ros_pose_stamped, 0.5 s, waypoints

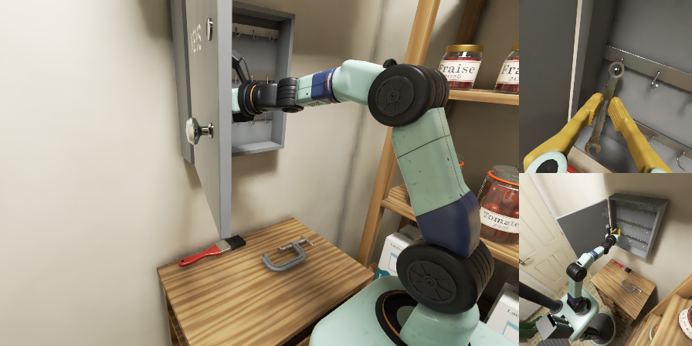R 566 88 1443, 93 33 -16, 34 -94 1, 11. Camera -4 343 1519, 75 -55 -38, -57 -82 5
pose: {position: {x: 0.5659, y: 0.0879, z: 1.4432}, orientation: {x: -0.751, y: -0.135, z: -0.638, w: 0.106}}
gripper: {position: 0.0108}

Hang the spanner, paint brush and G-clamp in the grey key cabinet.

pose: {position: {x: 0.5782, y: 0.0893, z: 1.4334}, orientation: {x: -0.738, y: -0.129, z: -0.654, w: 0.106}}
gripper: {position: 0.0003}
